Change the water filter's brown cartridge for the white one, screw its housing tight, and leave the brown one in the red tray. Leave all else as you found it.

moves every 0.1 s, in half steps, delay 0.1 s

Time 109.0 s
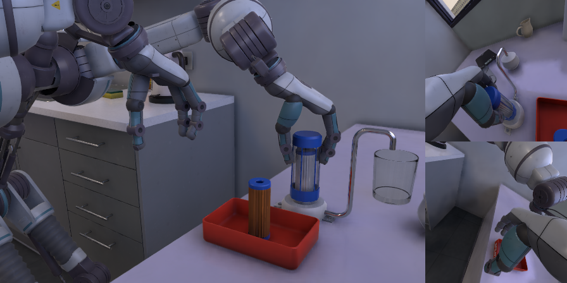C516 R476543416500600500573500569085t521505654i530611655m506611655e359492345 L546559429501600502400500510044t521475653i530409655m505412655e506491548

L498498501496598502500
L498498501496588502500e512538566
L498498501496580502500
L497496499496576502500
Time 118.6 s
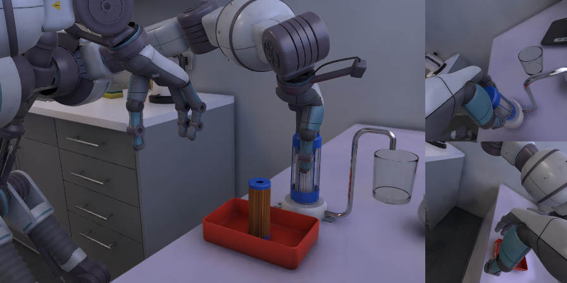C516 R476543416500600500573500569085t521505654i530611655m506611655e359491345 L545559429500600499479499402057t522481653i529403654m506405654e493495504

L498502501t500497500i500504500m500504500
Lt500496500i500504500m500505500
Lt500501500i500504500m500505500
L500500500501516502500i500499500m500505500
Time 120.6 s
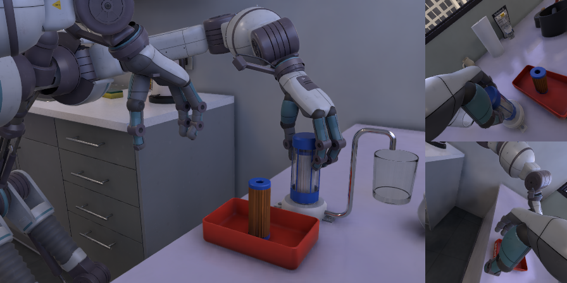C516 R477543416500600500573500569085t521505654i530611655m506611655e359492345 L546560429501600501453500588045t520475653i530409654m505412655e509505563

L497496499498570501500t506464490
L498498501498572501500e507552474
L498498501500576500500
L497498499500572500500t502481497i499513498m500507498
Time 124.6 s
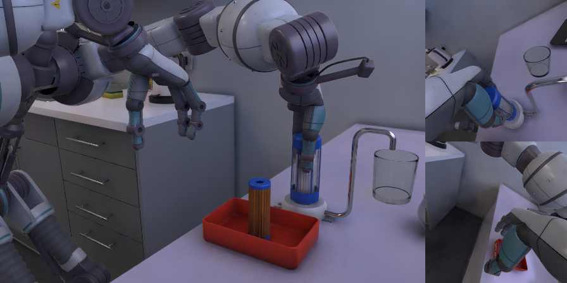C516 R476543416500600500573500569085t521505654i530611655m506611655e359492345 L545559429500600500482500402050t522479653i530408655m506409654e492496503

L500500500500540500500m500501500e520498539
L499500498499570498500t501489499i500509499m500502499e523470562
L502500499497594499500t502474495i500518497m500507497e523446583
L500498500498606501500t503463490i499526494m501511496
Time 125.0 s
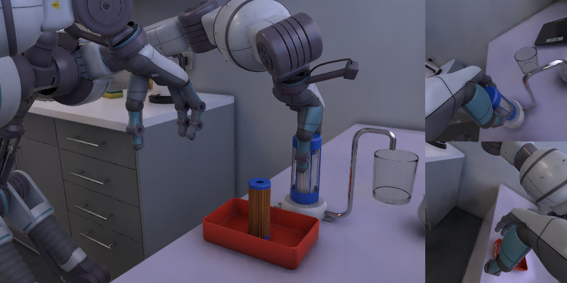C516 R476543416500600500573500569085t521505654i530611655m506611655e359492345 L545560429500600501448501415047t521477653i530408655m505411654e496489514

L498498501498610501500t504464490i499526493m501512496
L499498498498610501500t504463490i499527493m501513497
L498498501498610501500
L498496501496610502500m501513496e527512621
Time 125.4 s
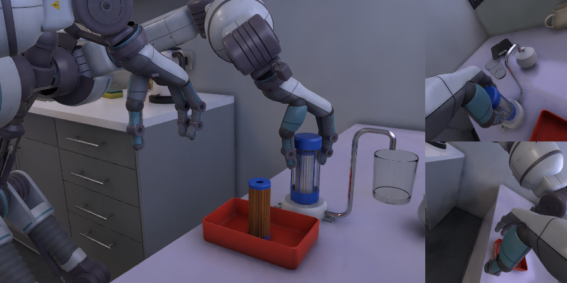C516 R476543416500600500573500569085t521505654i530611655m506611655e359492345 L546560429500600502406501467044t521475653i530409655m505412654e501486531

L497498499496610502500
L497498499496604502500e520534602
L498496501496594502500
L498496501496584502500e513542564
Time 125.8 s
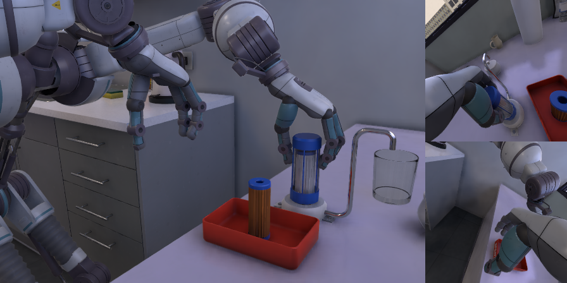C516 R477543416500600500573500569085t521505654i530611655m506611655e359492345 L546560429501600502410500543044t521475653i530409655m505412654e506490553

L497496499497578503500
L497496499497574503500
L498496501497570503500e510556515
L500496500499568503500
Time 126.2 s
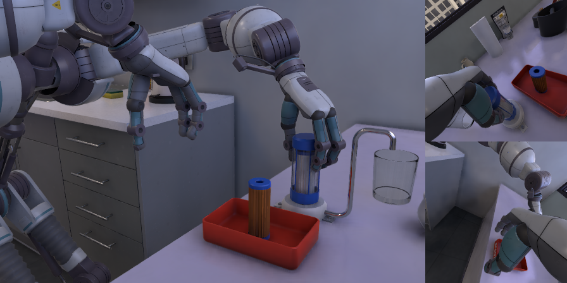C516 R477543416500600500573500569085t521505654i530611655m506611655e359492345 L546560429501600501449499586044t521475653i530409655m505412654e508500563

L500496500499568503500
L498496501499572503500e509560468
L498498501501576502500t503466490i499526493m501512496
L498498501500572500500t501483497i500513498m500506499
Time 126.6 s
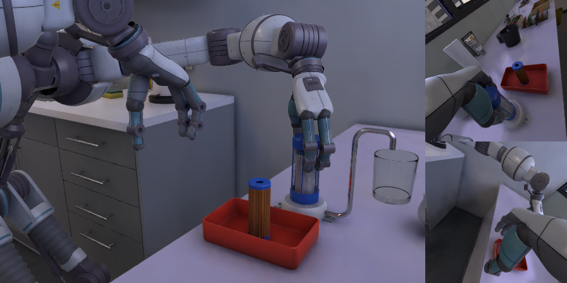C516 R476543416500600500573500569085t521505654i530611655m506611655e359492345 L545560429500600500497500600044t521475653i530409655m505412654e510512561

L498498501500560500500t500501500i500500501m500500501e499528449
L498498501500538500500i500499500m500499500
L498498501503518501500
Lt501500500i500500499m500499499
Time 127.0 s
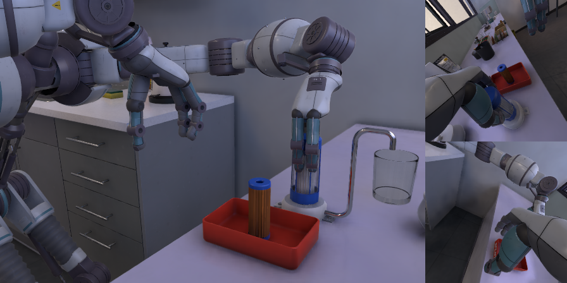C516 R476543416500600500573500569085t521505654i530611655m506611655e359492345 L545560429500600499538500592048t521478653i530407656m505411655e510518551

L501500502500500500500t500501500i500499500m500499500
Lt500504500i500495500m500494500
Lt500507500i500492500m501490500
L500500500500494500500t500508500i500491500m501490500
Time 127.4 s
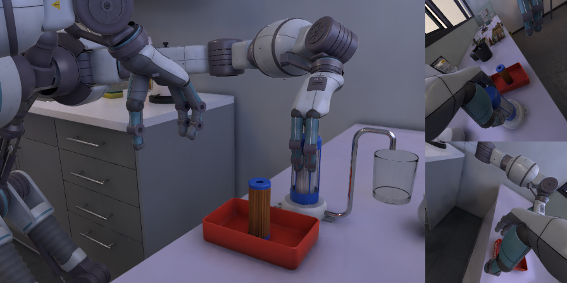C516 R476543416500600500573500569085t521505654i530611655m506611655e359492345 L545560429500600500540500591052t521479654i530405655m505408655e510519550

L500500500500478500500t500507500i500492500m500492500
L500500500500460500500i500496500
L498498501500440500500i500499500e501462549
L498498501500428500500
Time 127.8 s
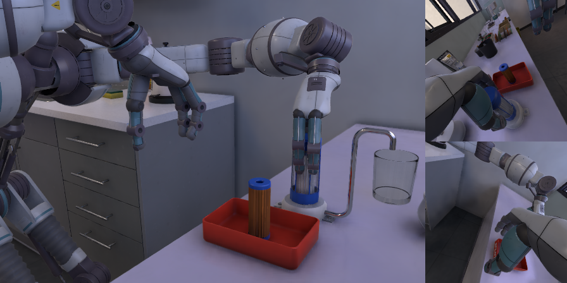C516 R476543416500600500573500569085t521505654i530611655m506611655e359492345 L545560429500600500526500596071t521488654i530395655m506397655e511517554

L498496501500424500500
L498502501498428501500e493438531
L499500498497430499500
L497500499500430500500
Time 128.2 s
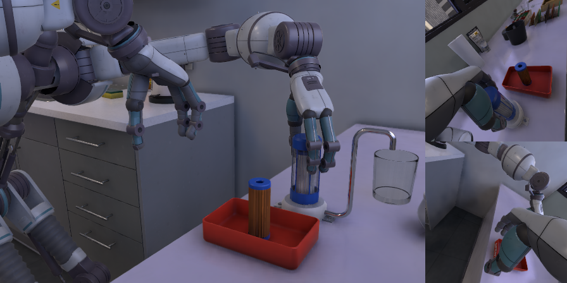C516 R476543416500600500573500569085t521505654i530611655m506611655e359492345 L545560429499600500469499595072t521489654i530395655m505396655e509502563

L497498499500428500500
L497500499502426499500
L499502498502418499500e493476462
L499500498502410499500
